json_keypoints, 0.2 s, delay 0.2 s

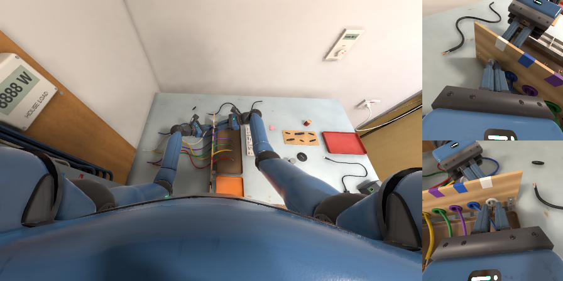R 597 -25 50, 0 86 -52, 100 0 -1, 16. L 585 40 46, 47 -73 -48, -84 -54 0, 6. Base. Camera 94 4 798, 47 2 -88, 5 -100 0
{"right": {"points": [597.6, -127.3, 112.3, 579.1, -24.6, 50.3, 615.4, -24.6, 50.1]}, "left": {"points": [528.2, 128.1, 104.0, 574.3, 33.0, 45.8, 596.1, 47.0, 45.8]}, "base": [0.0, 0.0, 0.000]}

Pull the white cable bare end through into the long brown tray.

{"right": {"points": [597.1, -115.5, 103.1, 579.1, -12.7, 41.0, 615.4, -12.7, 41.1]}, "left": {"points": [528.2, 128.0, 104.0, 576.8, 34.4, 45.8, 593.6, 45.2, 45.8]}}
